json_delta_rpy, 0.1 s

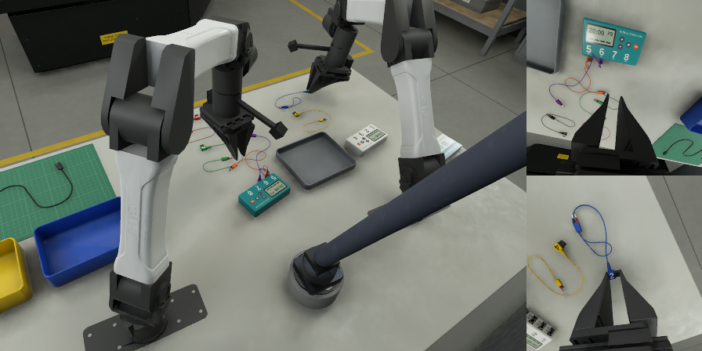R 525 -312 34, 4 17 -99, 96 -29 -1, 18. L 289 26 99, 2 2 -100, -27 96 2, 18. Camera -215 253 631, 59 -34 -73, -44 -89 6

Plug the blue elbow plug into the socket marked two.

{"right": {"position": {"x": -10.9, "y": -25.4, "z": 9.2}, "rotation": {"roll": -0.4, "pitch": -0.5, "yaw": -0.2}, "grip": 0.11}, "left": {"position": {"x": 0.0, "y": 0.1, "z": 0.0}}}
